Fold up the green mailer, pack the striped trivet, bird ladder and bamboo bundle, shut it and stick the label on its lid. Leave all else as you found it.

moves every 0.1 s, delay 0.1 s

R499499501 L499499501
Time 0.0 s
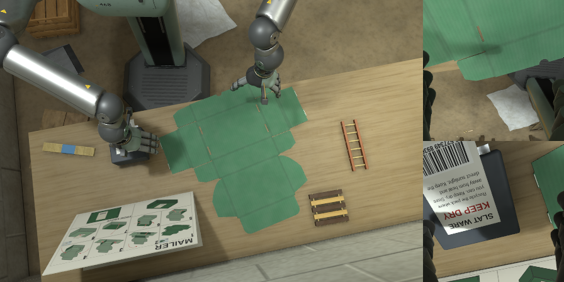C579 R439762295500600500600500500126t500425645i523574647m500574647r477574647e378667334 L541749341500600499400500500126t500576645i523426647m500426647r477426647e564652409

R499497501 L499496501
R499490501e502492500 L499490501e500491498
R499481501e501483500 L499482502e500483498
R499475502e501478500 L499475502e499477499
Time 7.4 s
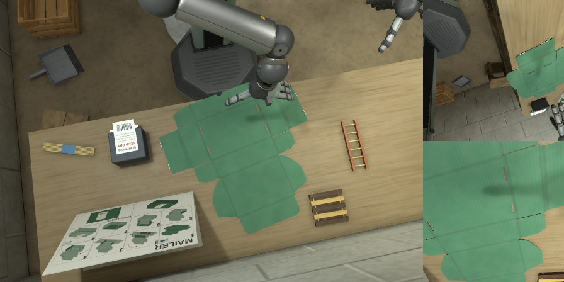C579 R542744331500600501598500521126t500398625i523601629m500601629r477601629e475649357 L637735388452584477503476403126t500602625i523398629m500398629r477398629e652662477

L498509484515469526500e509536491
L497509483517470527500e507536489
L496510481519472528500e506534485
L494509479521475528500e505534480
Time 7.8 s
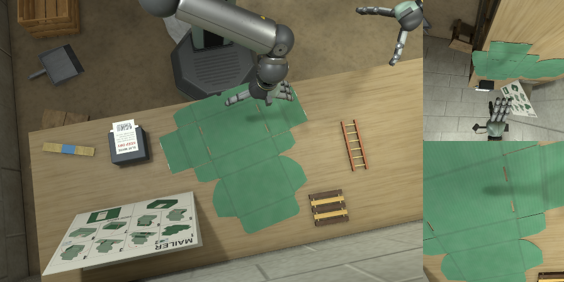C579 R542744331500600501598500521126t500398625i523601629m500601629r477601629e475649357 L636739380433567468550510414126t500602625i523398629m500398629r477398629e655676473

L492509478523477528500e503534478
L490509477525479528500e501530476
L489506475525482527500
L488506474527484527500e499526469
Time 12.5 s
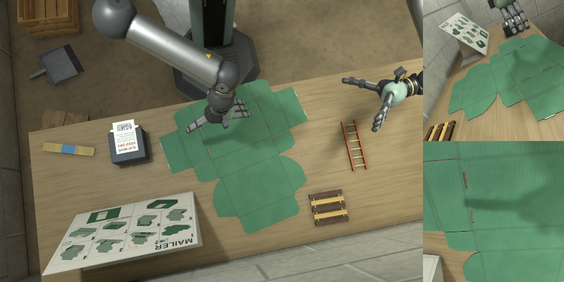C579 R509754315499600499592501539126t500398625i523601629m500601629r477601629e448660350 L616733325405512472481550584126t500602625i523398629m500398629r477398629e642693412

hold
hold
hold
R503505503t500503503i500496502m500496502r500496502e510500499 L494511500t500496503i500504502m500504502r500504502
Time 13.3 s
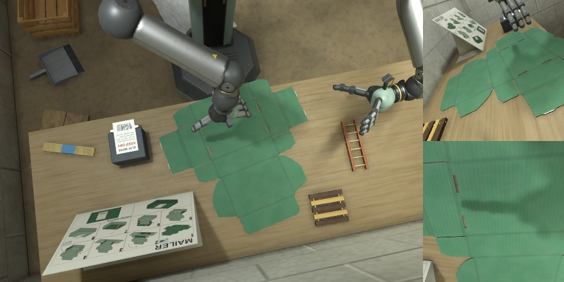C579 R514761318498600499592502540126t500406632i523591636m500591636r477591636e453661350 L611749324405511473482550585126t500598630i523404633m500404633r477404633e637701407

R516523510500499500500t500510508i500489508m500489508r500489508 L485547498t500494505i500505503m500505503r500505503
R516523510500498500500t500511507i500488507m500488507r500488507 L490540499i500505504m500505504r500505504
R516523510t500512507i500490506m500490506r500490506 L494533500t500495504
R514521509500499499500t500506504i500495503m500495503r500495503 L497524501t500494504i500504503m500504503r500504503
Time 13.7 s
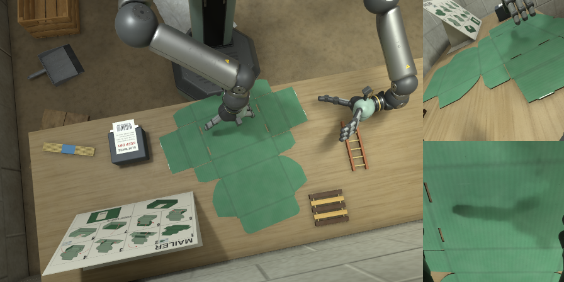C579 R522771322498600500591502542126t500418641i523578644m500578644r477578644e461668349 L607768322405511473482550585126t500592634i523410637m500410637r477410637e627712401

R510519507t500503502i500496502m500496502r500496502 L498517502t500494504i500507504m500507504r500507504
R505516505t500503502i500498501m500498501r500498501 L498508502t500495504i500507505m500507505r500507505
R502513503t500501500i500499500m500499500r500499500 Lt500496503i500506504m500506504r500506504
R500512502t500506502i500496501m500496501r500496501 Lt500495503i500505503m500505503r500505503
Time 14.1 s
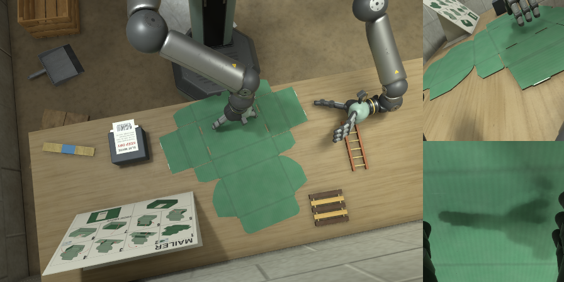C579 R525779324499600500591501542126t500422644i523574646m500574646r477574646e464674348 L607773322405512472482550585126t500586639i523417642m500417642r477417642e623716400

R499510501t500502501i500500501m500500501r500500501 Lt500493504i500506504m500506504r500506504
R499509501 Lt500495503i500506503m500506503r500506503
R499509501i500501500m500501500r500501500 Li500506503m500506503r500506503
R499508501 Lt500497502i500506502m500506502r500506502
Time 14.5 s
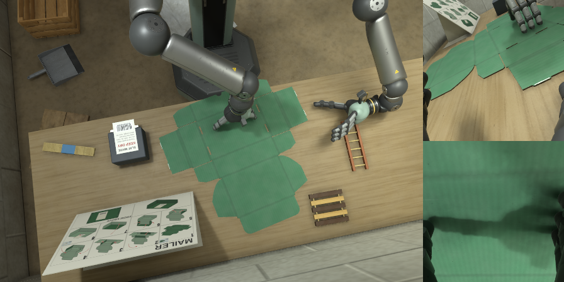C579 R525784324499600500591501542126t500423644i523575647m500575647r477575647e465677348 L607773322405512472481550585126t500581642i523424645m500424645r477424645e624716400

R499505501 Lt500496502
R499505501 Lt500496503i500503501m500503501r500503501
Ri500499500m500499500r500499500 Lt500495502i500505500m500505500r500505500
Rt500501500 Lt500494501i500506500m500506500r500506500
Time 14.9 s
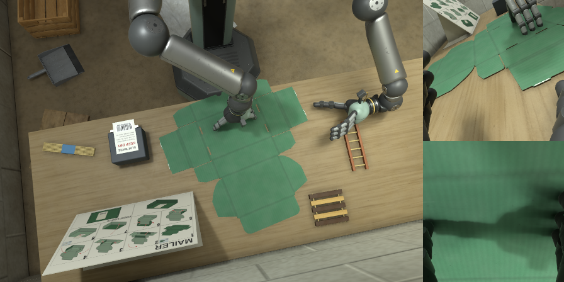C579 R526784324500600500591499542126t500423644i523575646m500575646r477575646e464677348 L607773322405512472482550584126t500578644i523429647m500429647r477429647e623716400

Lt500494501i500505500m500505500r500505500
Rt500502501 Li500505500m500505500r500505500
Lt500495500i500505500m500505500r500505500
Ri500498501 L498497502i500505500m500505500r500505500
Rm500498501 L497497502t500496500i500505500m500505500r500505500
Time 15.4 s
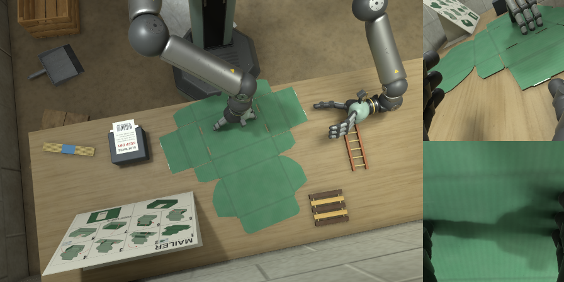C579 R526784324500600500591499542126t500423644i523575646m500575646r477575646e464677348 L607773323405512472482550584114t500569645i523438647m500438647r477438647e624716400

Rt500503501r500498501 Lt500496500i500505500m500505500r500505500
Lt500496500i500505500m500505500r500505500
L498498501t500495500i500505500m500505500r500505500
Lt500495500i500505500m500505500r500505500
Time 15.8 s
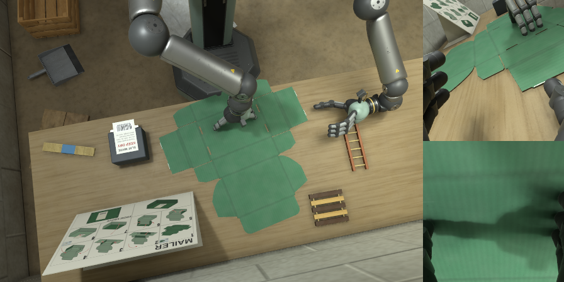C579 R526784324500600500591499542126t500424644i523574646m500574646r477574646e464677348 L606772323405512472481550584102t500564645i523444647m500444647r477444647e624716400

Ri500498501 Lt500495500i500505500m500505500r500505500
R498504501499500502500t500503502m500498501r500498501 Lt500495499i500505500m500505500r500505500
Lt500495499i500505500m500505500r500505500
Lt500495500i500505500m500505500r500505500
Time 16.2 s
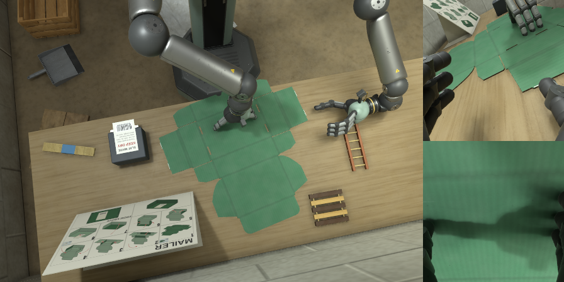C579 R526784324500600500590500543126t500424645i523574646m500574646r477574646e464677348 L606772323405512472481550584091t500559645i523449646m500449646r477449646e624716400

Lt500495500i500505500m500505500r500505500
Lt500495500i500505500m500505500r500505500
R498507501500500501500 Lt500495500i500505500m500505500r500505500
R499511502500500500500 Lt500494500i500505500m500505500r500505500
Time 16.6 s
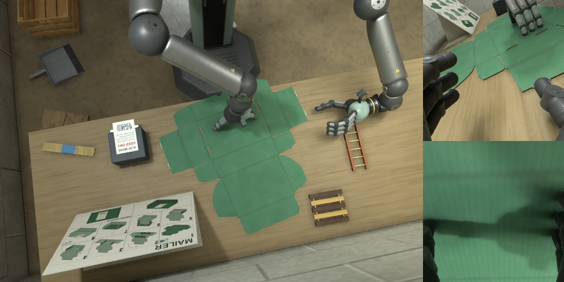C579 R526784324501600500590499543126t500424645i523574646m500574646r477574646e464677348 L606772323405512472481550584079t500553645i523456646m500456646r477456646e624716400

R502511508500502500500 Lt500494500i500505500m500505500r500505500
R505511516500504501500t500503501i500498501m500498501r500498501 Lt500494500i500505500m500505500r500505500
R510511527501505501500i500498501m500499501r500499501 Lt500495500i500505500m500505500r500505500
R514511536501506502500t500506502 Lt500495500i500505500m500505500r500505500
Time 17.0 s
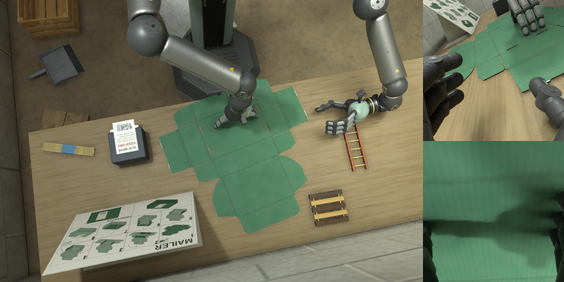C579 R528785328503600500592497538126t500420643i523574647m500573647r477573647e463678348 L606772322405512472482550585069t500548645i523461646m500461646r477461646e624716400

R516510541500507502500t500508503r500500501 Lt500496500i500505500m500505500r500505500
R517510541500507502500t500510504 Lt500495500i500505500m500505500r500505500
R516510540501507502500t500510504i500499501 Lt500495500i500505500m500505500r500505500
R515510539501507502500t500510504r500499500 Lt500495500i500505500m500505500r500505500
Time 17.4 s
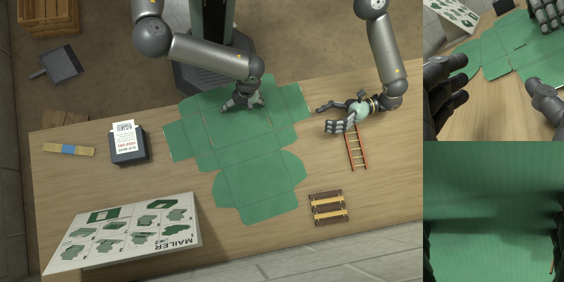C579 R536785345503600500597497526126t500421643i523574647m500574647r477574647e467681348 L606772323405512472481550584057t500542645i523467647m500467647r477467647e624716400

R513510533501506502500t500511504 Lt500495500i500505500m500505500r500505500
R510510528501504502500t500511505 Lt500495500i500505500m500505500r500505500
R505510519498502501500t500511505r500499500 Lt500495500i500505500m500505500r500505500
R501510511494501500500t500512505i500497501m500498500 Lt500495500i500505500m500505500r500505500
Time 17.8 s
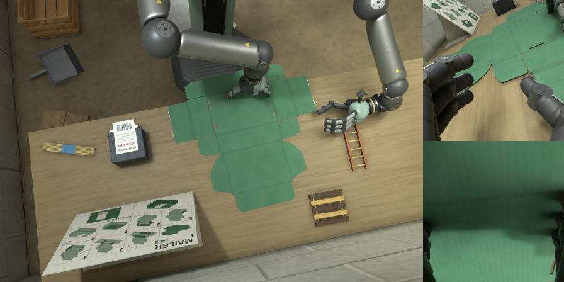C579 R540784352503600498598498520126t500422644i523575647m500575647r477574647e471683349 L606772323405512472482550584048t500538645i523472647m500472647r477472647e624716400

R498510507490500500500 Lt500495500i500505500m500505500r500505500
R498511506486499499500t500513505 Lt500495500i500505500m500505500r500505500
R499511506484499499500e515500503 Lt500495500i500505500m500505500r500505500
R500511505484500499500i500495502m500498501e518503504 Lt500495500i500505500m500505500r500505500
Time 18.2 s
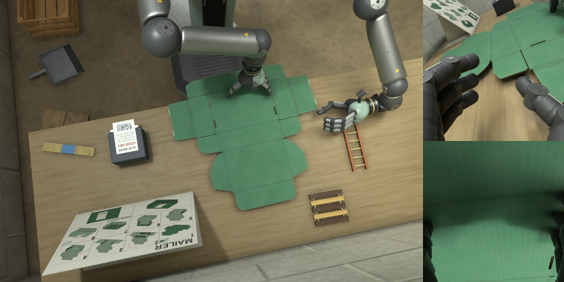C579 R539784353506598480598498520126t500423644i523577646m500574646r477574647e473681349 L606772323405512472482550584037t500532645i523478647m500478647r477478647e624716400

R500511504484500498500t500513505i500494502e518506504 Lt500495500i500505500m500505500r500505500
R500511503484500498500r500501500 Lt500495500i500505500m500505500r500505500
R501512502484500499500i500493503 Lt500495500i500505500m500505500r500505500
R501511501484500499500e534504509 Lt500495500i500505500m500505500r500505500
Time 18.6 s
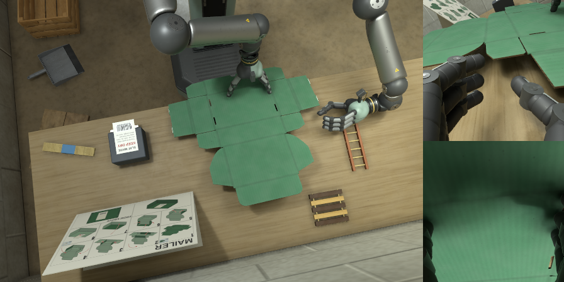C579 R539784354511590458598498521126t500423644i523576645m500574647r477575647e479681351 L606772323405512472482550584026t500527645i523483647m500483647r477483647e624716400

R501511500486500499500t500514505e534499513 Lt500495500i500505500m500505500r500505500
R502511498489500500500i500492504r500499500e530502512 Lt500495500i500505500m500505500r500505500
R502511497494500500500t500515505e519504507 Lt500495500i500505500m500505500r500505500
R502510496497500501500i500491504e510507504 Lt500495500i500505500m500505500r500505500
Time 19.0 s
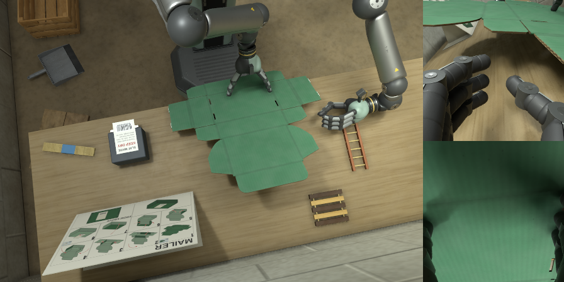C579 R539784355514583445598498521126t500423644i523576646m500573647r477574647e488678355 L606772323405512472482550584013t500521645i523490647m500490647r477490647e624716400

Ri500491503e508507503 Lt500495500i500505500m500505500r500505500
Rt500516506m500499501 Lt500495500i500505500m500505500r500505500
Lt500495500i500504500m500504500r500504500
Rt500517506 Lt500495500
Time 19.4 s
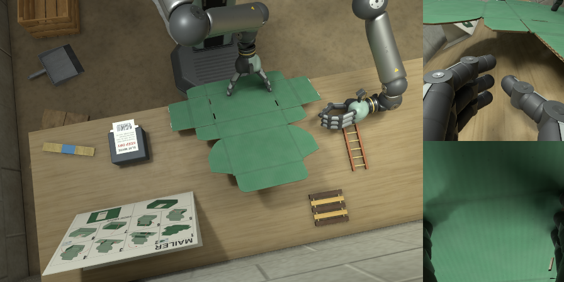C579 R539784355514583445598498521126t500422644i523576646m500573647r477574647e489678355 L606772323405512472482550584004t500516645i523495647m500495647r477495647e624716400

Ri500490504m500499500 L494500498t500495500
Rt500518506m500500499 L485500495t500495500
L474501491t500495500
Ri500489504 L465501488t500495500
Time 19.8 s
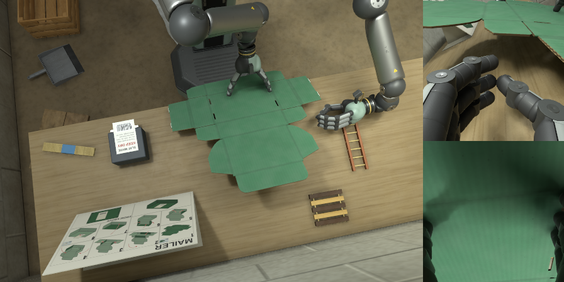C579 R539784355513583445598498521126t500423644i523576646m500574646r477574647e489678355 L600772321405512472481550584000t500511645i523496647m500495647r477496647e624716400

Rt500519506 L460501487t500494500
Ri500488504m500500501 L460501486500499500500t500493496i500504498m500505498r500504498
L460501486t500492496
Rt500519506 L460501487t500497498i500501499m500503498r500501499
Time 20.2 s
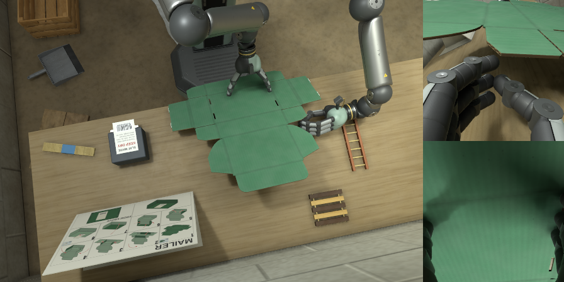C579 R539784355513583445598498521126t500423644i523576646m500574647r477574647e489678355 L580772314405511471481550584000t500508644i523499645m500494647r477499645e621718398

R502511495502500502500i500487505 L465501489
R502511494506500503500t500520506 L472501491i500499501r500499501
R502511494509500503500i500486505 L484501493499500499500m500504499
R502511494510500503500 L493502496498501499500
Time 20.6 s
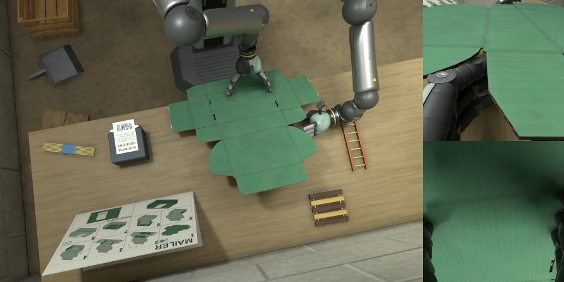C579 R539784355512587453598498521126t500423644i523576646m500574647r477574647e484677353 L570773311405512471481551584000t500508645i523498646m500494647r477498646e617721397

R502511494511500503500 L499502497496502499500t500498499
R502511495511500503500t500520506i500486504 L500502498495503498500
R502511495511500503500i500486504 L500502498495503498500
R502511495512500503500t500521506 L500502498495503498500t500498499
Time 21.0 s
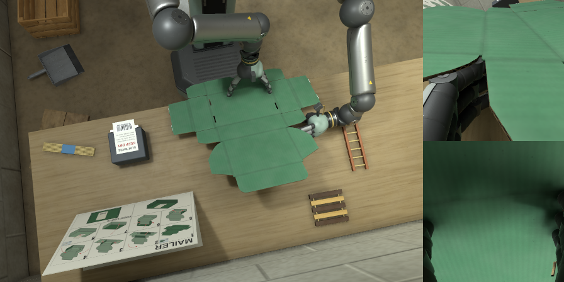C579 R539784354508594467598498521126t500424644i523572647m500575647r477575646e478677351 L570774310404512474485556581000t500508645i523498646m500494647r477498646e614720394

R502511493512500503500t500521507 L500502496496503499500m500503499
R503511489512500503500i500491503m500498500r500498501 L501502492496503499500
R504512485512500503500i500494502r500497501 L502502488495503498500
R504512482512500504500i500497501 L503501487495503498500
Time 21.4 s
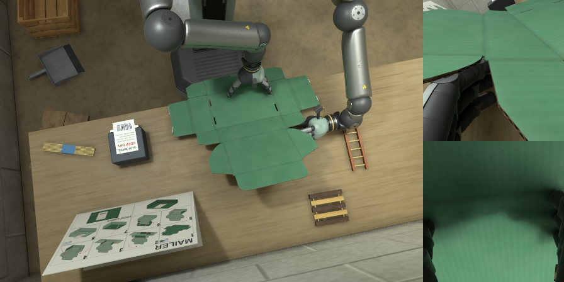C579 R539783353505599484598498521126t500425645i523567649m500574646r477576645e474677350 L571775308403512478490562578000t500508645i523500645m500494647r477498646e606719389

R505513479512501503500i500498501r500496502 L502501489496502498500
R504515479512501503500i500499501r500494503 L501501491497502499500
R502515483508500502500t500518505i500500501m500498501
Ri500500501r500492503 L500500498499501500500
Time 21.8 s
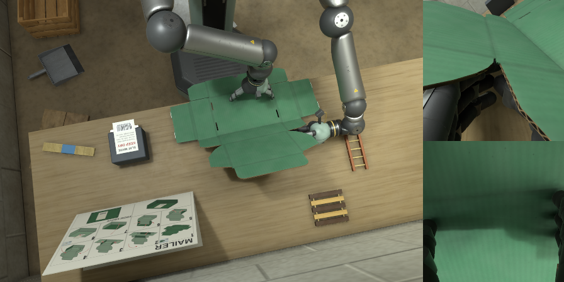C579 R541784348500600501598499520126t500427646i523571648m500574646r477577645e475679350 L572776305403513481494566575000t500508645i523500645m500494647r477498646e598722387

Rt500516504i500499500r500493503 L500499499t500497499m500504499
Rt500514504r500494502
R499512497499500499500t500512504i500498501r500495502
Ri500498501m500498501
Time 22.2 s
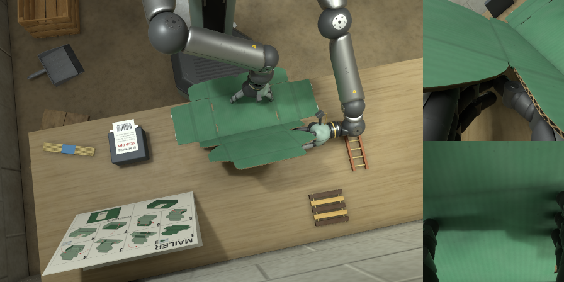C579 R541784347500600501598500520126t500429647i523573647m500574646r477574647e476679350 L572775304403513481494566575000t500509645i523500645m500494648r477498646e598723387

R499512497t500511503 L499500503497501499500
R499513497t500510503 L500501506492503498500e511498504
Rt500509503i500499500m500498501 L500501508488505498500t500498499m500503498e513500507
Rt500508503 L500503510486505498500e510501505
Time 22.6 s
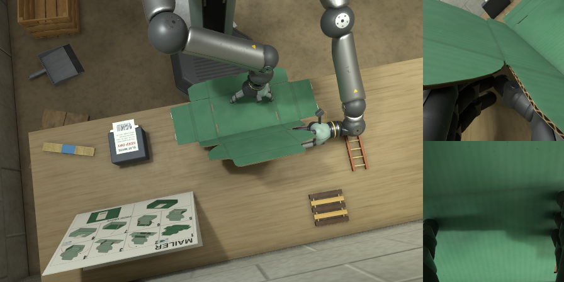C579 R541784347500600501598500520126t500428646i523572647m500574647r477574647e476679350 L572776306402513484500576565000t500509645i523494648m500494647r477498646e602722388

L499503510487505497500e513498504
Rt500507503i500501500 L499501509489505497500e518495508
Rt500507502 L498501510491504497500m500503499e520494507
Rt500506502 L498501509491504496500e518494506
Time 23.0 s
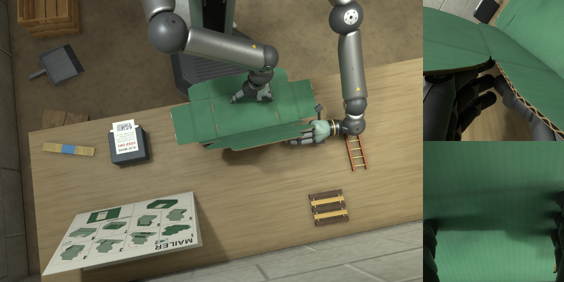C579 R541784347500600501598500520126t500428647i523572647m500574647r477573647e476679350 L571776309402515488506584554000t500509645i523492648m500494647r477498646e609720391

R498513498494500498500t500505502m500499501e498503499 L498501508491504496500e515494506
R497512499486500495500t500504501i500502499r500496501e494500498 L498501508492503497500e513494505
R497512500481500494500r500497501 L497500507492502498500t500497499m500504499
R497512501480500493500t500503501i500503499m500500499r500502499 L497501507493501498500
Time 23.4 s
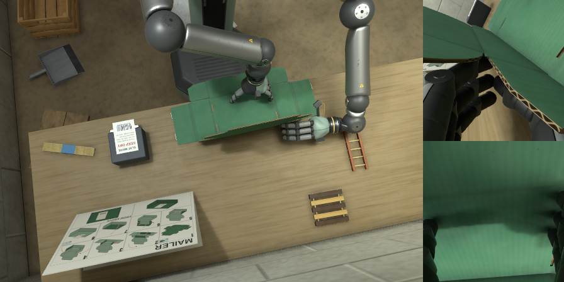C579 R541784347506599485598497521126t500427646i523573647m500573648r477570648e473677350 L571776312402518490512590543000t500509645i523492648m500494647r477498646e615717394

R497512501479500492500m500501499r500504499 L498502506494501498500
R497513501479500492500t500502501 L499502505495501498500
R497513502480499492500 L499502504496501498500
R497512502481500492500t500503501i500504499 L498501503497501499500
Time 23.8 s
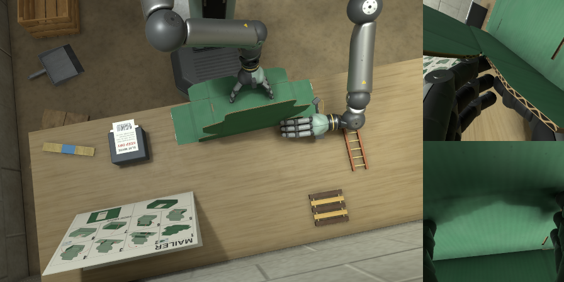C579 R541783348516589457597494523126t500426645i523573647m500573647r477574647e476677350 L570776314403520489515592535000t500508645i523492648m500494648r477498646e619716396

R497513502481500492500t500503501e522517504 L499501502498500499500
R498513502480500491500t500502501 L499502502
R498513502481500491500 L499502502499501499500t500498499
R498513503483499492500i500504499e535528516 L499502501
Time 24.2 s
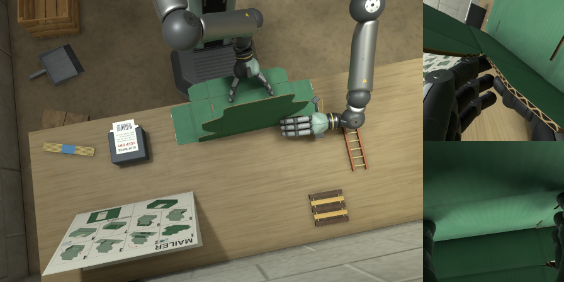C579 R540783349524571434596490525126t500425645i523573647m500574647r477574647e487684354 L570775315403521489516593533000t500508645i523492648m500494648r477498646e621715396

R499513502486499493500e543517520 L499502500500500500500
Re527507515 Lm500503499
R500512499i500505498
Ri500507498
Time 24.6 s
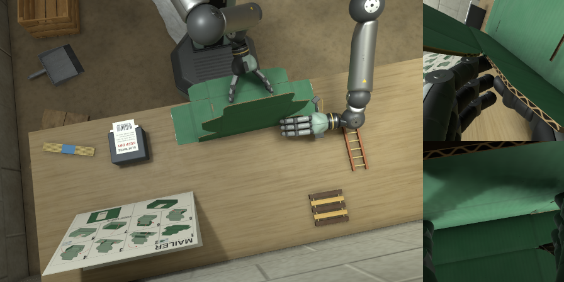C579 R540783350528560425596489527126t500424645i523572648m500574647r477574647e499686360 L570775315403520489516593533000t500509645i523493648m500494648r477498646e620715396

Ri500507497
Ri500507497 L499502501500500498500t500497499m500504498
R500511499i500508497 L499501503499501494500
Ri500508497 L499500506497501490500
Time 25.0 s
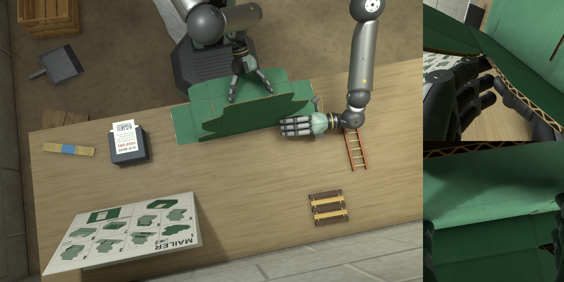C579 R540783350528561426596489527126t500424645i523572647m500574647r477574647e499686360 L570775315403524490519593532000t500509645i523493648m500494647r477498646e622713396

L498499509496501486500m500503499
Ri500509496 L497500511496502483500
L497501513496502481500t500498499
Rt500505502i500510496 L497503514497501481500
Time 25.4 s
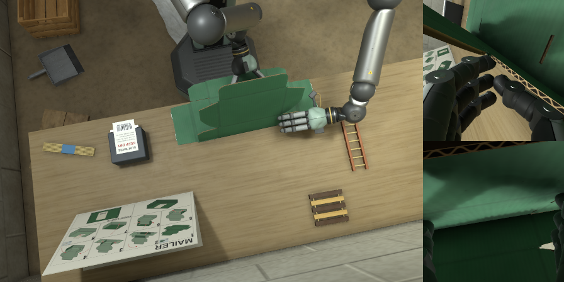C579 R540783350528561426596489527126t500424645i523572647m500574647r477574647e499686360 L569775319411545489541587526000t500508645i523493648m500494647r477498646e630698398

Ri500510496 L498504514498499481500i500506498m500505499r500502500
Ri500511496 L499504514499498482500
L500503511499498486500m500505498
R500510499i500511495 L500503507500498490500
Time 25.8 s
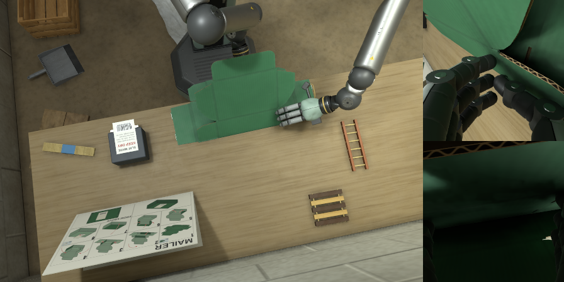C579 R540783350528560425596489527126t500424645i523572648m500574647r477574647e499686360 L568776324425565486560576526000t500509645i523494648m500495648r477499646e634686401

L500503505
Lt500495498i500508497m500505498r500501499
Ri500512495 Lm500506498
R500510499500500498500i500512495 L499503501501501502500
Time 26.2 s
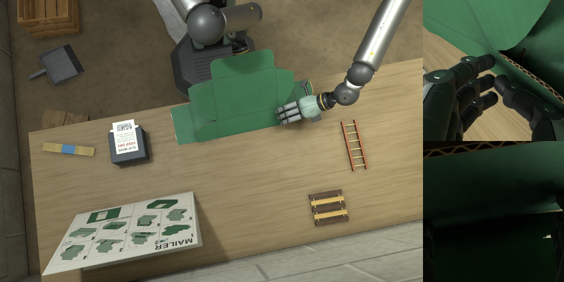C579 R540783350528561426596489527126t500424645i523572647m500574647r477574647e499686360 L569776324428568485563573527000t500509645i523492649m500495648r477500645e635684401

L499502498501502506500t500495498
Ri500513494 L500501493501503512500
L502500486502504518500
Rt500505502i500514494 L504499481503502521500
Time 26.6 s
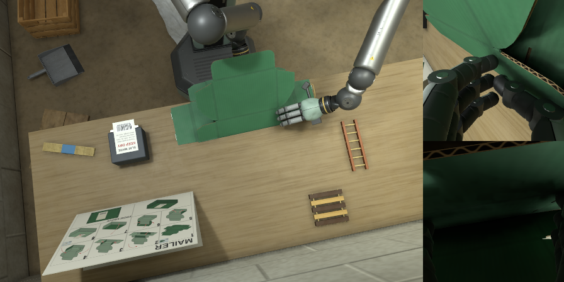C579 R540783350528560425596489527126t500424645i523572647m500574647r477574647e499686360 L569776322418556489552582526000t500508645i523497647m500495648r477501645e632692399

L504499480505500522500
L504501480507497520500t500495498
Ri500515493 L505503478510493517500i500500499m500504497r500498500
L508504479513490514500t500494497m500505497r500499500
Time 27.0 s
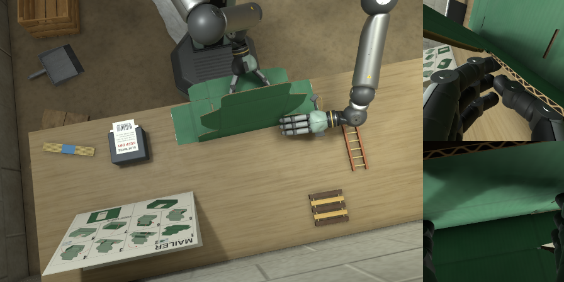C579 R540783350528560425596489527126t500424645i523572647m500574647r477574647e499686360 L570776313406531489525589537000t500508645i523500645m500495648r477500645e622709395

L512505482515488509500
Rt500506502i500516493 L520505487514487503500t500498499i500498501m500504499r500498501
Ri500516492 L534502496508489497500m500503499
L546500505503491493500
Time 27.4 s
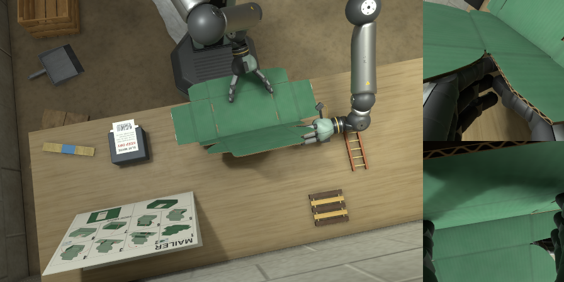C579 R540783350528560425596489527126t500424645i523572647m500574647r477574647e500686360 L579777308407528478512582556000t500508644i523498646m500494648r477498646e620714395

Ri500517492 L551498510500493491500
Ri500517492 L548498510499495492500
L538498508499497493500
L525498505499498495500
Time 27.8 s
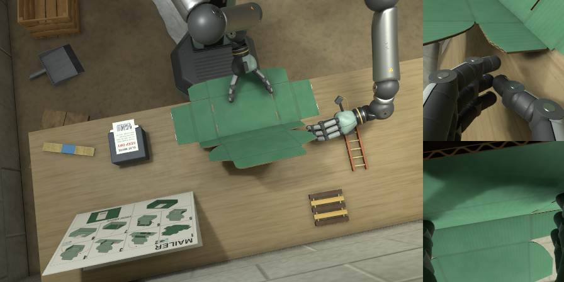C579 R540783350528560425596489527126t500424645i523573647m500574647r477574647e499686360 L599776312413539471517581556000t500508644i523498646m500494648r477498646e631707403

Ri500517491 L512500503
Ri500518491
hold
hold
hold
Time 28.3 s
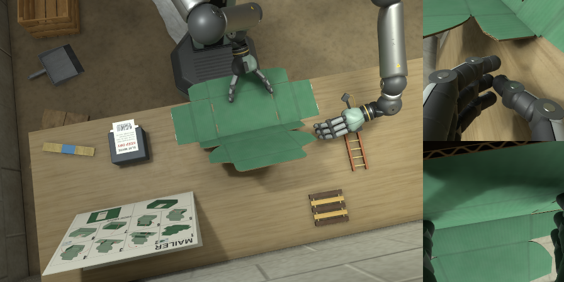C579 R540783350528560425596489527126t500424645i523573647m500574647r477574647e500686360 L602776313414540470518581556000t500508644i523498646m500494648r477498646e632706404

R500510499t500506503i500519491
L501501498t500499499
L501502498
L501502498t500498499
L500501499
